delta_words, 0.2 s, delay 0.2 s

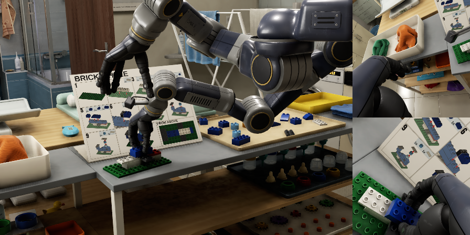R -122 429 1302, 0 100 0, -63 0 78, 26, tips 15 26 124, 23 67 125, 7 67 125, -10 43 56, -22 42 51. L -113 195 1017, 0 100 0, 82 0 -57, 96, tips 15 12 123, 21 -106 124, 4 -106 125, -13 -107 122, -28 -104 102. Base. Camera 487, -1 25 97, 100 3 0

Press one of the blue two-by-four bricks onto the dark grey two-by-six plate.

R left 1 down 4 away 2 tipaway 0 close 15t503534487i498483494m499484493r500500500l501499500 L right 0 B500500500
